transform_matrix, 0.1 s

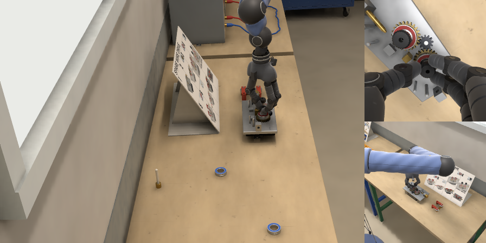R 569 -296 110, -2 1 -100, -68 73 2, 11, tips 0 -17 176, 15 14 177, -15 19 178. Base. Camera 829 1416 1124, 2 -85 -52, -100 3 -8
matrix: -0.729 -0.685 -0.019 0.569 -0.685 0.729 0.011 -0.296 0.006 0.021 -1.000 0.110; gripper: 0.011; thumb: 0.000 -0.017 0.176; index: 0.015 0.014 0.177; middle: -0.015 0.019 0.178
base: 0.000 0.000 0.000

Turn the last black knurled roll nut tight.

matrix: -0.944 -0.329 -0.018 0.567 -0.329 0.944 0.007 -0.296 0.014 0.013 -1.000 0.111; gripper: 0.000; thumb: 0.000 0.011 0.161; index: 0.015 -0.002 0.170; middle: -0.015 -0.005 0.168
